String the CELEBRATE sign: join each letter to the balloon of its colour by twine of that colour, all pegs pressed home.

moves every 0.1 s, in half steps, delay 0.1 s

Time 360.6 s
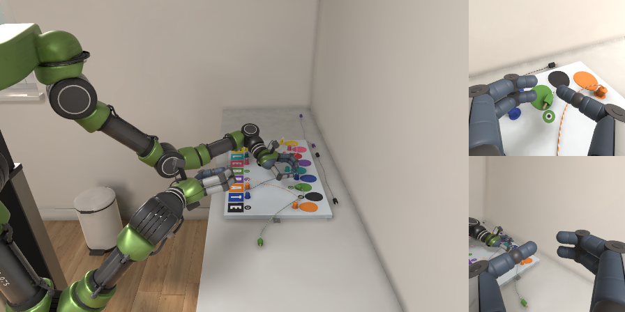C529 R493610431583487554548468419025t500478629i512521630m488521631e391667370 L553667516587535465458514410024t500521629i512480630m488480631e436646508

R496456498e504460500 L498456498e502460500
R496438498e508448503 L498438498e502448500
R496432498e510442503 L498430500e502442500
R498434498e508442503 L498430500e502440500
R498442498e502442500 L498438500e502440500
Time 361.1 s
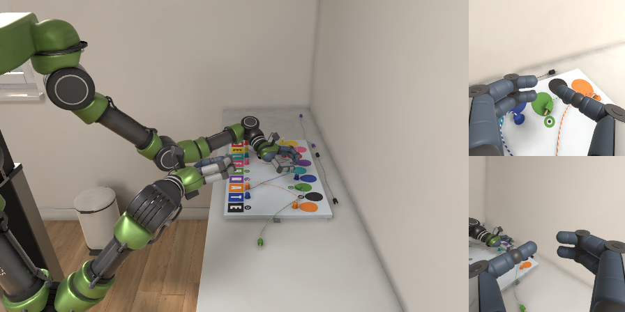C529 R493600431583487554548468419025t500478629i512521630m488521631e392661370 L553658516587535465459514410024t500521629i512480630m488480631e436639508

R498454498e492444497 L498452498e502442500
Re490460497
hold
hold
hold
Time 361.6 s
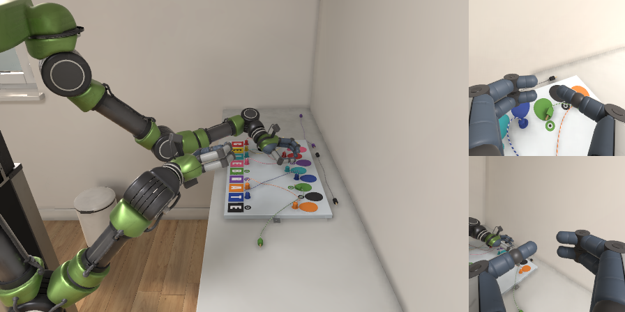C529 R493594431583487554548468419025t500478629i512521630m488521631e391651370 L553651516587535465459514410024t500521629i512480630m488480631e436630508

hold
B500498500
B500488499
B500472498
B499457496
B499450495
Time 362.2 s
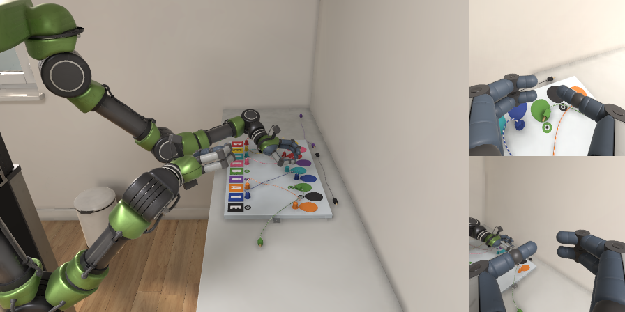C529 R493594425583487554548467419025t500478629i512521630m488521631e391651360 L553652510587534465458514410024t500521629i512480630m488480631e437630498

B499451495
B500461497
B500479499
hold
hold
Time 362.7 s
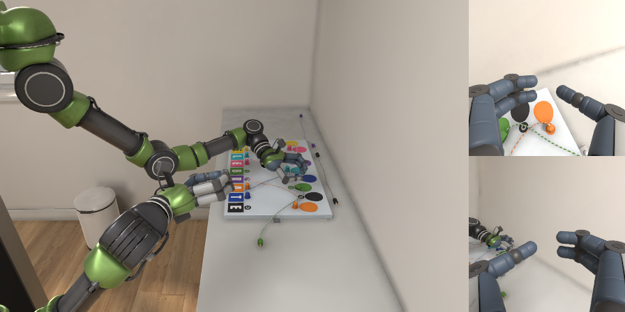C529 R492594400584486553547468418025t500478629i512521630m488521631e390651343 L554650484587535464457515411024t500521629i512480630m488480631e437629481

hold
hold
hold
hold
hold
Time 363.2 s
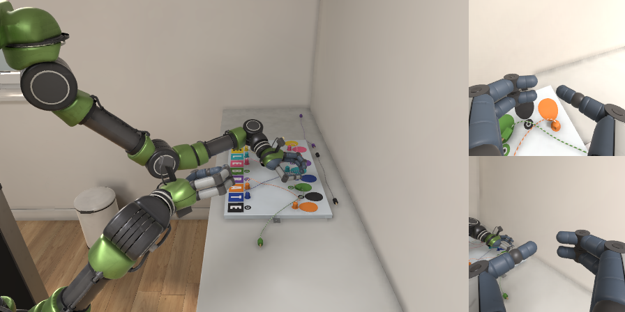C529 R493594403584487553547468418025t500478629i512521630m488521631e390651344 L554651487587535464457514411024t500521629i512480630m488480631e437630481

hold
hold
hold
hold
hold
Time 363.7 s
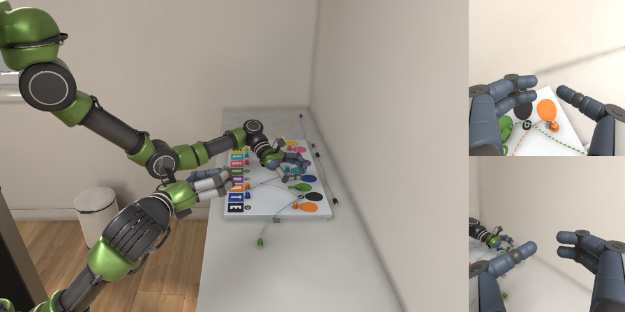C529 R493594404584487553547468418025t500478629i512521630m488521631e390651344 L554651488587535464457514411024t500521629i512480630m488480631e437630481

hold
L491500491497494506500
L485502487495486514500
L476504476490478521500
L471504467488472527500
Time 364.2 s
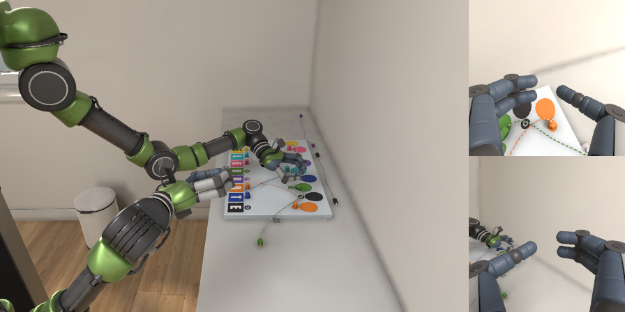C529 R493594403584487553547468418025t500478629i512521630m488521631e390651344 L553652487587536466459512410024t500521629i512480630m488480631e436631480

L465506463485468529500
L463506461485464531500
L463508461485464531500
L465508461483464533500
L465508461483464533500
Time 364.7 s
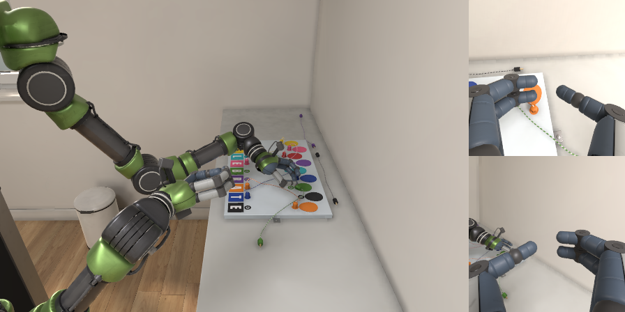C529 R492594403584487553547468418025t500478629i512521630m488521631e390651344 L547654480583552482481496402024t500521629i512480630m488480631e425640471

L465506463483464531500
L465506463483464531500
L465506463483462531500
L465508463483462531500
L465508463485462531500
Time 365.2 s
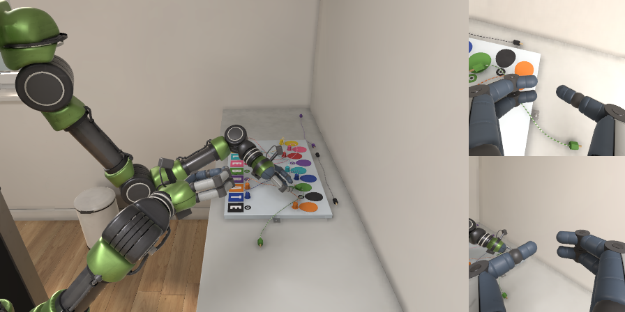C529 R493594403584487553547468418025t500478629i512521630m488521631e390651344 L541656474574566493504485401024t500521629i512480630m488480631e420643466

L467510465485462529500
L467510463483464529500
L467512465483462529500
L467512465483462531500
L467514465483462531500
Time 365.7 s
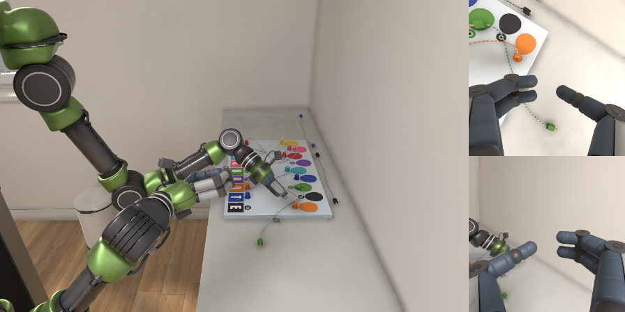C529 R493594403584487553547468418025t500478629i512521630m488521631e390651344 L534659467558581503536478409024t500521629i512480630m488480631e415646460

L469516467483462529500
L469518467483462529500
L471518467483462529500
L471520467483462529500
L471522469485460529500
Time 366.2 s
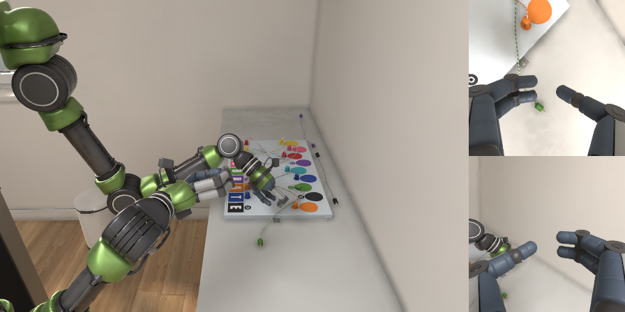C529 R493594403584487553547468418025t500478629i512521630m488521631e390651344 L527663461540592506562478424024t500521629i512480630m488480631e415646457

L471524469485460529500
L472524471485460529500
L472526471486460527500
L474528474486460527500
L474530474486460527500
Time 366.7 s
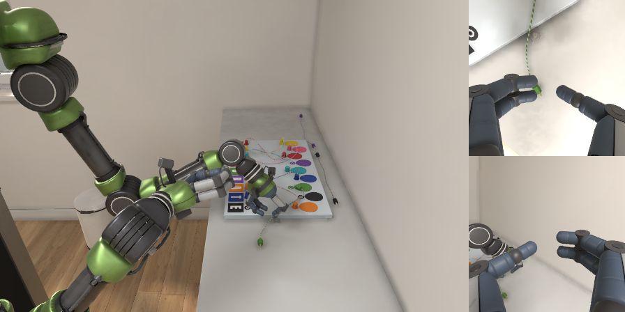C529 R493594403584487553547468418025t500478629i512521630m488521631e390651344 L522667455522598504581485443024t500521629i512480630m488480631e415646455

L476528476486460527500
L478526478486462525500
L480526480488466523500
L483522484490472519500
L487516487493478513500
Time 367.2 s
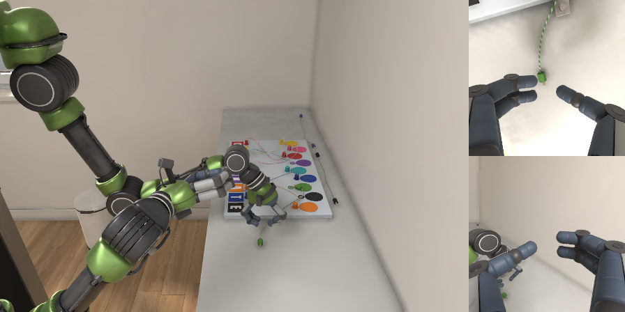C529 R493594403584487553547468418025t500478629i512521630m488521631e390651344 L517674450502600498595497470024t500521629i512480630m488480631e417646453

L491508491497486508500
L494504495
L496500498500498502500
hold
hold
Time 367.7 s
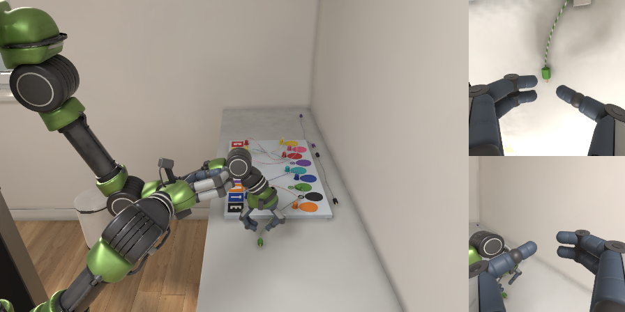C529 R493594403584487553547468418025t500478629i512521630m488521631e390651344 L516676449497600495597501477024t500521629i512480630m488480631e417645453

hold
hold
hold
L498500502
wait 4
L498522502500508500500
L498548504500516500500
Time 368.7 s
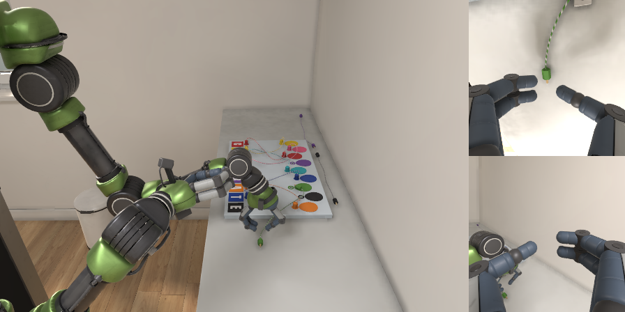C529 R493594403584487553547468418025t500478629i512521630m488521631e390651344 L516676449497600495597501477024t500521629i512480630m488480631e417645453

L498566504500516500500
L498566502
L498554500
L498538500
L498524500
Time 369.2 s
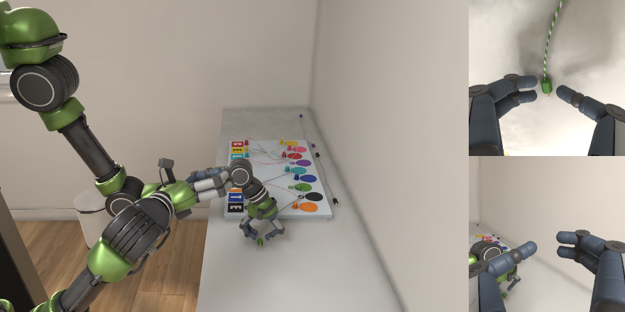C529 R493594403584487553547468418025t500478629i512521630m488521631e390651344 L516687450497600495595502470024t500521629i512480630m488480631e415646454

L498516500
hold
hold
hold
Lt500496500i500504500m500504500
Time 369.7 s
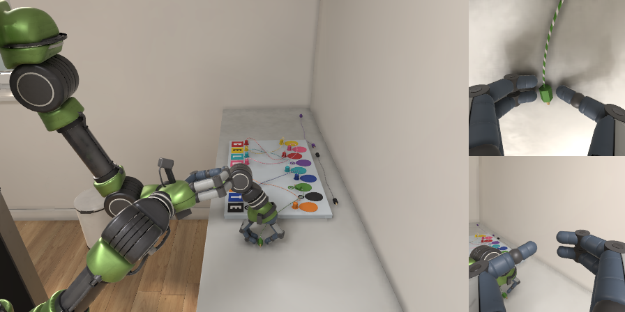C529 R492594403584487553547468418025t500478629i512521630m488521631e390651344 L516690450497600495595501470024t500521629i512480630m488480631e415646454

Li500505500m500505500
Lt500496500i500505500m500505500
Lt500496501i500505500m500505500
Lt500496501i500505500m500505500
Lt500496501i500505500m500505500
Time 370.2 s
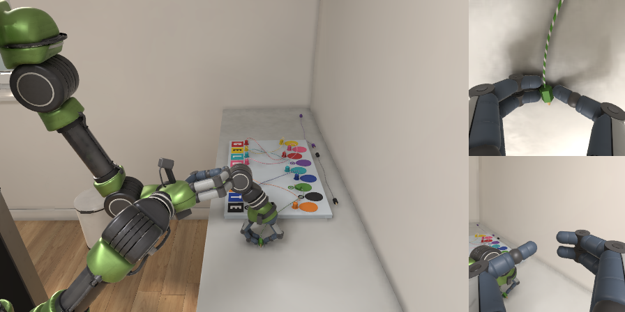C529 R493594403584487553547468418025t500478629i512521630m488521631e390651344 L516690450497600495595501470012t500515629i512486631m488486631e415646454

Lt500501500i500505500m500500499
Li500505500m500500499
Li500505500
Li500505500
Li500505500
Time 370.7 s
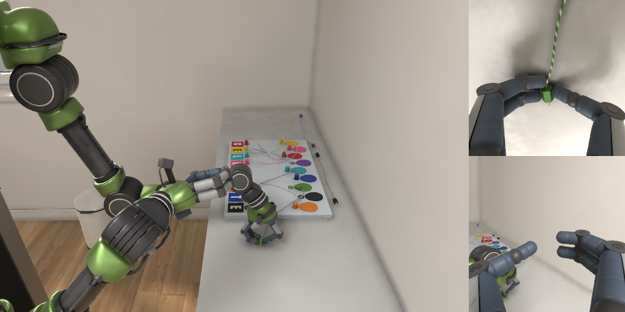C529 R492594403584487553547468418025t500478629i512521630m488521631e390651344 L516690450497600495595501470009t500516629i512492631m488486630e415646454

Li500505500
Li500506500
Li500506499
Lt500498499i500501498m500502499
Lt500496499i500502498m500504499
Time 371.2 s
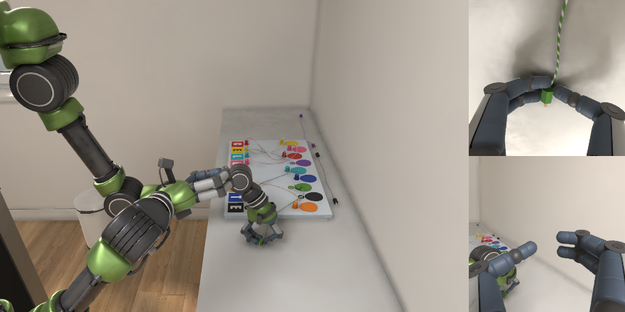C529 R492594403584487553547468418025t500478629i512521630m488521631e390651344 L516690450497600495595501470008t500516629i512497631m488486631e415646454

L498500498t500496498
L498490498
L498480500i500503498
L501470506502504496500
L507464515505510490500
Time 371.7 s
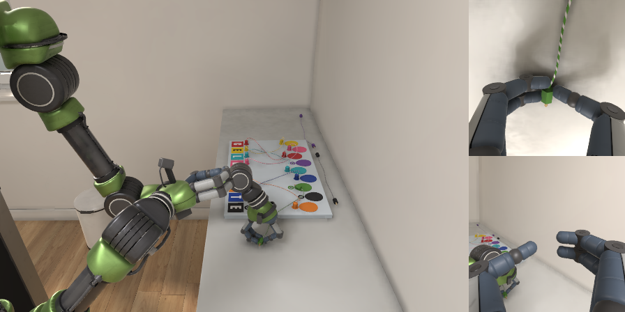C529 R493594403584487553547468418025t500478629i512521630m488521631e390651344 L516688450497600496595501470007t500515629i512496630m488487631e415646454

L510454529509516485500
L512446541512522481500
L513440559516528475500
L511440575520532474500
L508446589523534472500
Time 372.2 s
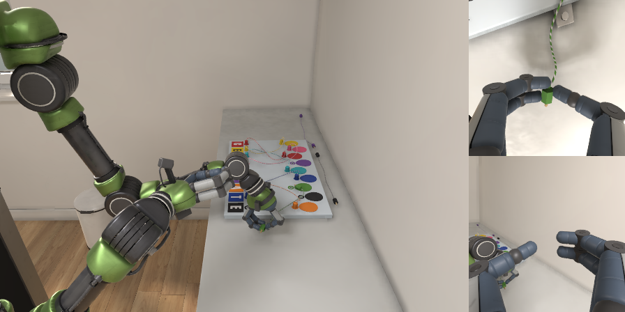C529 R493594403584487553547468418025t500478629i512521630m488521631e390651344 L519678459510599503589492456006t500515629i512496630m488488631e414647455

L503454599523532470500
L499466606525532470500
L494474610525532470500
L492480614527532470500
L490484616527532470500
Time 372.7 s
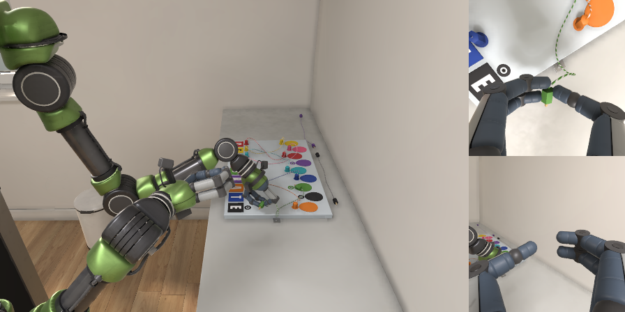C529 R493594403584487553547468418025t500478629i512521630m488521631e390651344 L519671479532594514575485435006t500515629i512496630m488488631e410648460

L490488616527532470500
L490488618527532468500
L490488616527530468500
L490488618527530468500
L490486616529528468500
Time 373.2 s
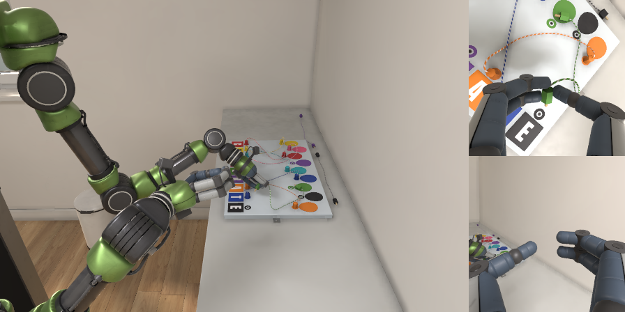C529 R493594403584487553547468418025t500478629i512521630m488521631e390651344 L518669502554582521556484419006t500515629i512496630m488488631e406648464

L490486618529528468500
L488486615529528468500
L486488615529528466500
L484492615527528466500
L482496613527528466500
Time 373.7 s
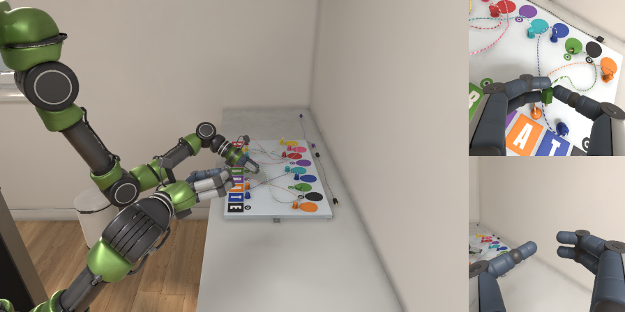C529 R493594403584487553547468418025t500478629i512521630m488521631e390651344 L517667525574564522536490407006t500515629i512496630m488488631e406647472

L480504611527528466500
L477516602529526468500
L476530588527524470500
L478540570525522472500
L482542549520518476500
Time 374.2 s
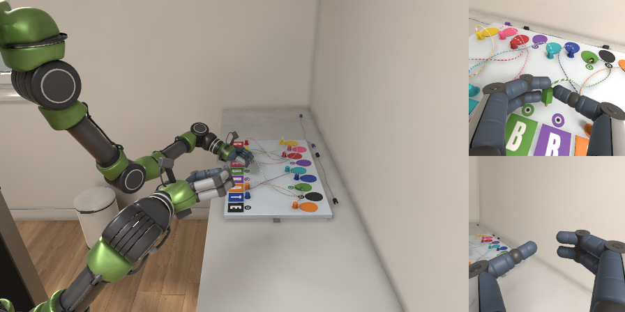C529 R493594403584487553547468418025t500478629i512521630m488521631e390651344 L513670545589543517518502402006t500515629i512496630m488488631e408643484

L483540533516514481500
L488526517
hold
L496502500502502498500
hold
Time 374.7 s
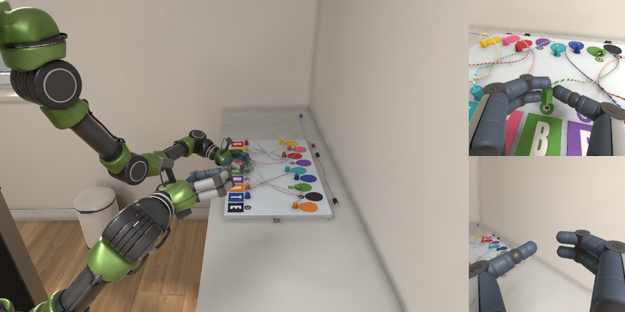C529 R493594403584487553547468418025t500478629i512521630m488521631e390651344 L512675549593534514512507401006t500515629i512496630m488488631e409641488

L498498498
hold
hold
hold
hold
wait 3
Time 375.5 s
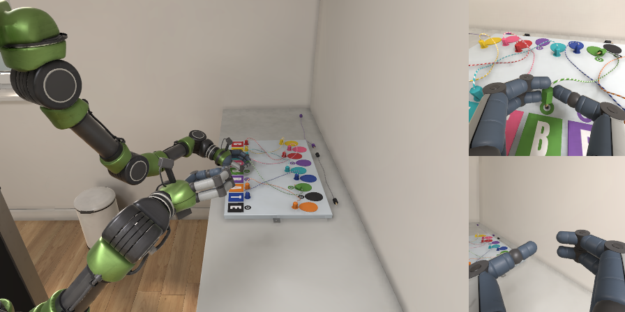C529 R493594403584487553547468418025t500478629i512521630m488521631e390651344 L512675549593534514512507401006t500515629i512496630m488488631e409640489

hold
hold
hold
hold
hold
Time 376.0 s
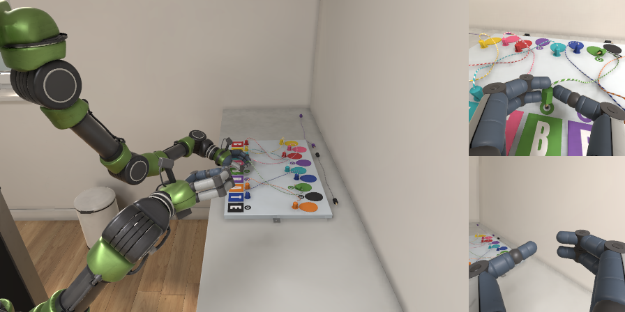C529 R493594403584487553547468418025t500478629i512521630m488521631e390651344 L512675549593534514512507401006t500515629i512496630m488488631e409640489

L500506500492496499500
L502514502486494499500
L504518502486494499500
L506516501
L504514498
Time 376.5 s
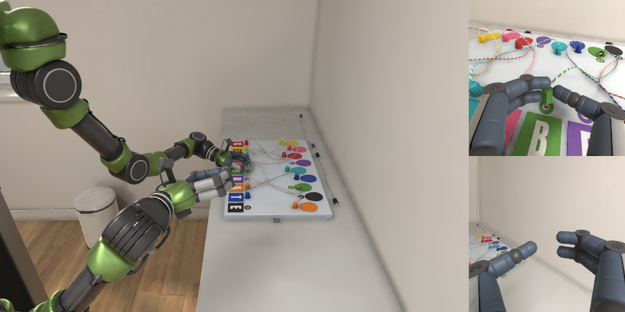C529 R493594403584487553547468418025t500478629i512521630m488521631e390651344 L512678549593535514514501401006t500515628i512497630m488488631e410640490

L504512498
L502510498
L500504498
hold
hold
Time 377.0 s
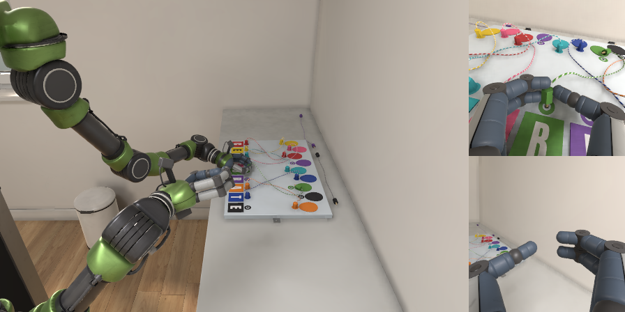C529 R493594403584487553547468418025t500478629i512521630m488521631e390651344 L513680550593535514515500401006t500515628i512497630m488488631e411639490

hold
hold
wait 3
L492500497
L488500497
L484502497
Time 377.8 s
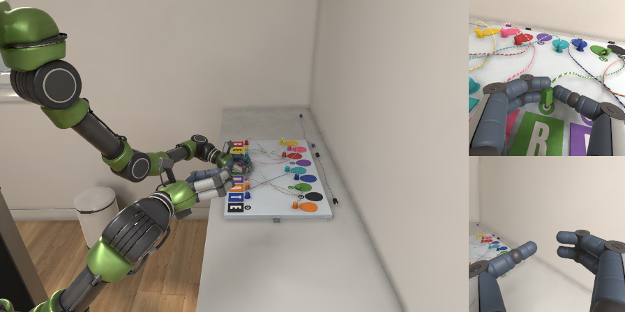C529 R493594403584487553547468418025t500478629i512521630m488521631e390651344 L513680550593535514515500401006t500515628i512497630m488488631e411639490

L484502495
L484504495
L488506497
L492508497
L494510497
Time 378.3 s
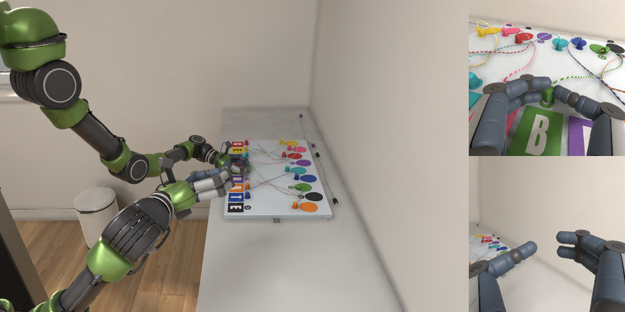C529 R492594403584487553547468418025t500478629i512521630m488521631e390651344 L511680549593535514515501401006t500515628i512497629m488487631e409640489

L494512497
hold
L496508498
hold
hold
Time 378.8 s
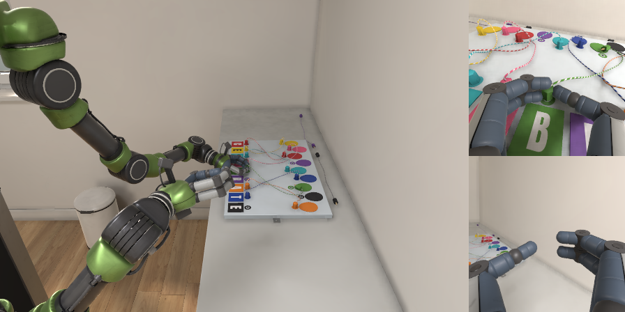C529 R492594403584487553547468418025t500478629i512521630m488521631e390651344 L510681549593534514515501401006t500515628i512497629m488488631e409640489

hold
hold
hold
L498502498t500497499i500501500
L498498498500500500500t500499500i500496501m500499499
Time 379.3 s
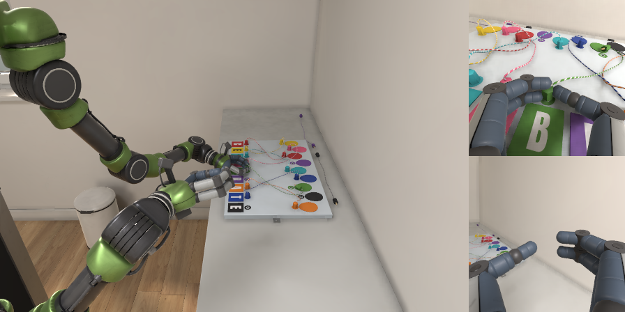C529 R492594403584487553547468418025t500478629i512521630m488521631e390651344 L511681549593534514515501401006t500515628i512497629m488488631e409640489

L496494500t500504501i500488502m500495500
L496488498500500502500t500506501i500483502m500492500
L499468494503502510500t500506501i500484501m500493500
L501448486504504518500
L507448470508506527500i500496500
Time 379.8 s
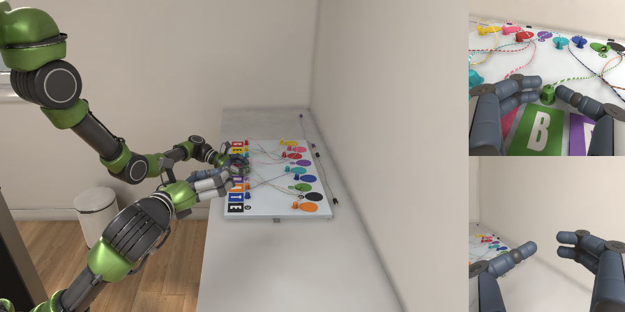C529 R493594404584487553547468418025t500478629i512521630m488521631e390651344 L511679549592537514514501401023t500521629i512481631m488481631e409641488

L509464461508506529500
L509488465506504523500
L506508478i500501500
L503524492
L500530500
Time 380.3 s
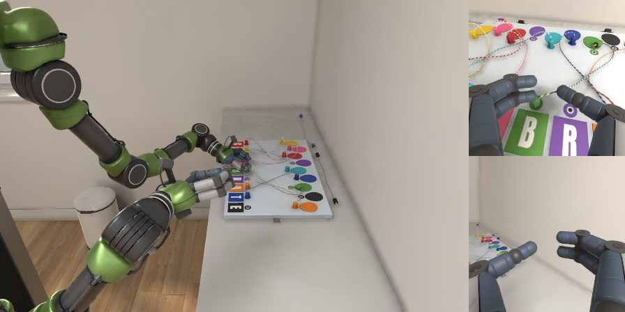C529 R493594403584487553547468418025t500478629i512521630m488521631e390651344 L512675544586550513511507401025t500522630i512479630m488479630e410642485

L502528504
L502526504m500499502
L499526506498500502500m500497504
L495524506m500496505
L492522501m500494506
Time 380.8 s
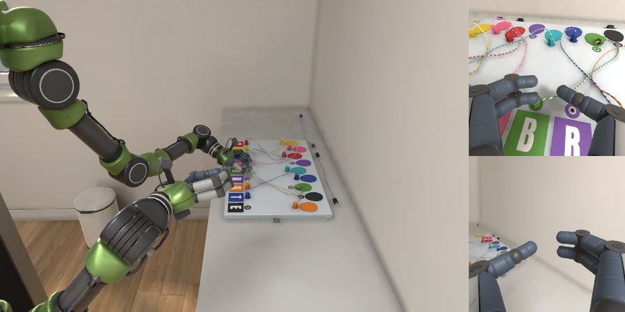C529 R492593403584487553547468418025t500478629i512521630m488521631e390651344 L513677544586550514511508401023t500522630i512480630m488483627e411641487

L488516497m500494506
L491516491m500492507
L495516492
L498518496m500492506
L500518502m500493505
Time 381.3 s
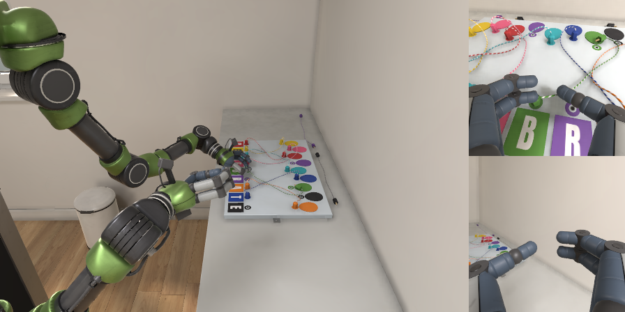C529 R492594403584487553547468418025t500478629i512521630m488521631e390651344 L512677544586550513510509401024t500522630i512480630m488481630e410641486

Lm500493505
hold
L500518502m500492506
Lm500491506
hold
Lm500490507
R502502504500500502500
R503510508501504508500 L498506500498500500500m500489507
R507522513502508518500 L496496500500500500500
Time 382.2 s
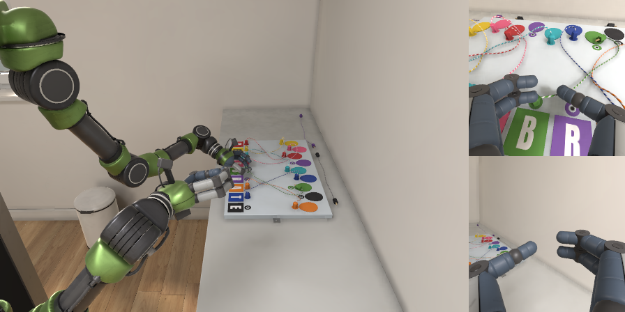C529 R492594403584487553547468418025t500478629i512521630m488521631e390651344 L512677544585550513511508401024t500522630i512480630m488481630e410641486

R512536521504512528500 L488490499m500489507
R514546525505516539500 L480482498m500491505
R514552525506518543500 L466466495500500498500m500500499
R512556523506520547500 L459448488m500507495
R512558521506520547500 L474430478507504495500m500508495
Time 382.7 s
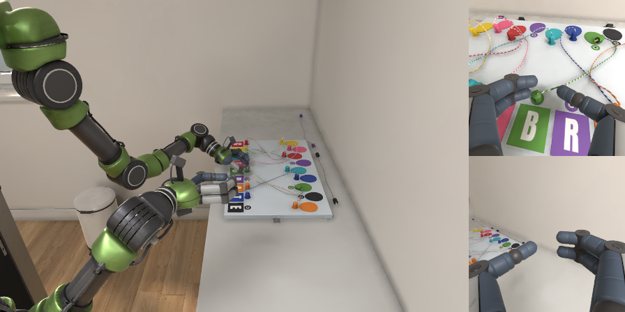C529 R496603408590507544544482412025t500478629i512521630m488521631e391651345 L508674544585550514511509401028t500522630i512480630m488473634e407643484

R514558523506522547500 L501414466511510489500
R518558524508522547500 L541414449516516483500
R520558526508522545500 L572420434520518482500
R518560526508524545500 L587436425520518482500m500501499
R518558524506524545500 L587448425518516483500
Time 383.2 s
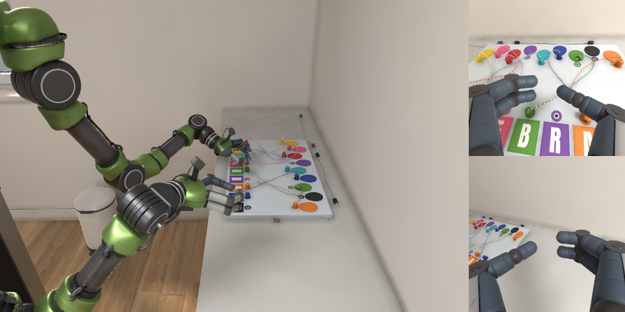C529 R500615412589533531534499406025t500478629i512521630m488521631e395650348 L516658534590541510503518402025t500522630i512480630m488479631e409644481

R516558523506524545500 L574462436513514487500
R516558523506524545500 L559472451511510489500
R518558526506526545500 L537482469
R518558526506526545500
R518558526506526545500 L505494492502502498500
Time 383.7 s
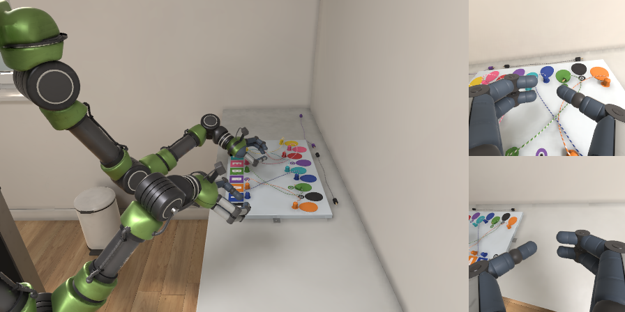C529 R503626417581556520518509402025t500478629i512521630m488521631e400649353 L527653526593535507499524403025t500522630i512480630m488479630e413643480

R518556526506526545500
R520556526506526545500
R520556526506526545500
R520556526506528543500 L498498498
R522554528504528543500
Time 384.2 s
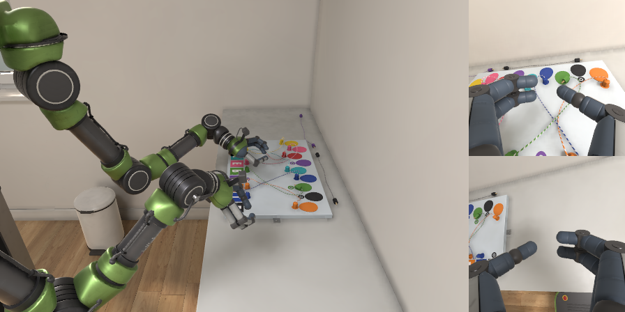C529 R507640422561579509494516401025t500478629i512521630m488521631e411645361 L527653525594534507498525403025t500522630i512480630m488479630e413643479

R523552530504528543500
R523550530504528543500
R525548530504528543500
R525546532506528543500
R527544535506528543500
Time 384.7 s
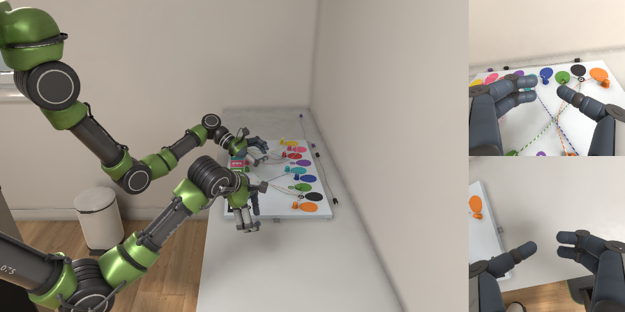C529 R512650429536593502471513405025t500478629i512521630m488521631e421639368 L527653525594534507498525403025t500522630i512480630m488479630e413643479

R529544537506530543500
R533540537504530541500
R535538539504530541500
R533532537505528537500
R529528535505524533500
